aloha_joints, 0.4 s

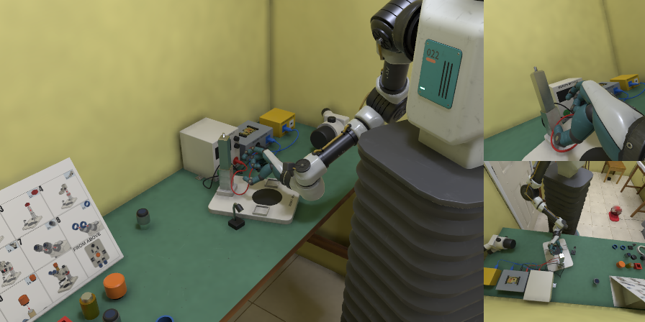R joints -32 27 98 106 71 -10, 240 -525 830, 77 -52 -36, -32 -81 48, 39, tips 15 10 115, 15 84 116, 7 44 74, -10 40 66, -21 39 60. Torso joints 419. Base. Camera 705 592 1570, -33 -80 -51, -92 40 -4
[-0.562, 0.478, 1.713, 1.847, 1.244, -0.180, 0.41, 0.015, 0.010, 0.115, 0.015, 0.084, 0.116, 0.007, 0.044, 0.074, -0.010, 0.040, 0.066, -0.021, 0.039, 0.060, 0.419, 0.000, 0.000, 0.000]

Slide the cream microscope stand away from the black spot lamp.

[-0.523, 0.532, 1.787, 2.154, 1.356, -0.111, 0.40, 0.015, 0.010, 0.115, 0.015, 0.083, 0.116, 0.007, 0.044, 0.074, -0.010, 0.040, 0.065, -0.021, 0.039, 0.060, 0.419, 0.000, 0.000, 0.000]
